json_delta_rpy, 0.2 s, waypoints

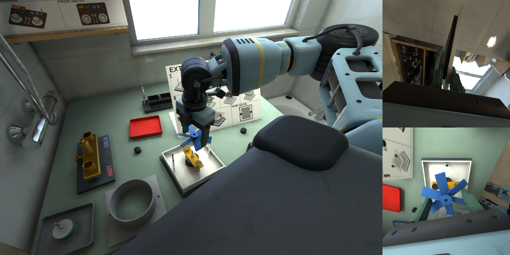R 385 -302 156, 0 0 -100, -100 -9 0, 72. L 211 388 24, 87 -50 0, 0 1 100, 16. Base. Head -39 43. Camera 91 -52 558, 57 -46 -69, -63 -78 0

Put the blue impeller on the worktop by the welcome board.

{"right": {"position": {"x": -0.1, "y": -19.2, "z": 20.0}, "rotation": {"roll": 0.0, "pitch": 0.0, "yaw": -22.0}, "grip": 0.30}, "left": {"position": {"x": -0.1, "y": -0.2, "z": 0.2}, "rotation": {"roll": -0.1, "pitch": -0.2, "yaw": 0.0}, "grip": 0.00}, "base": {"forward": -0.1, "left": 0.1, "turn_left": 0.0}}
